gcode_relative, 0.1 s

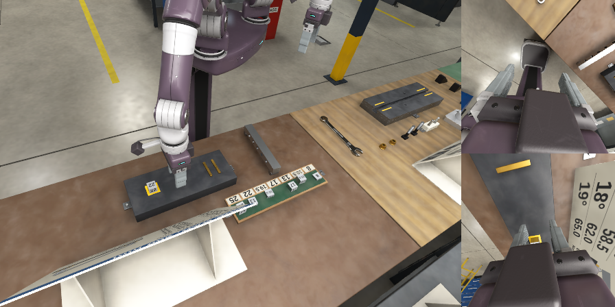R 230 -606 95, 0 -1 -100, 85 -53 0, 46. L 350 3 294, 0 0 -100, 0 -100 0, 94. Base. Camera 538 -946 700, -27 61 -74, 86 50 9

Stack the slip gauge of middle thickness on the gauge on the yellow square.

T1 G91 G1 X19.0 Y15.7 Z1.1
